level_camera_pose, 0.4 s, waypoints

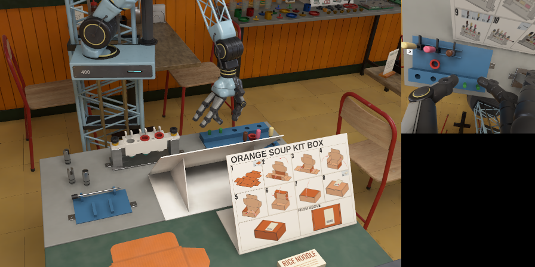R 134 852 1412, 5 99 -10, -89 -1 -45, 42, tips 0 -34 176, 30 123 158, 0 31 178, -30 124 157. Base. Camera 1786, 2 55 83, 100 -3 0
R533713603505599490411499455042t500500500i500500500m500500500r500500500 B500500500

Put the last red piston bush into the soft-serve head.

R559721612507599485410500456041i500501499
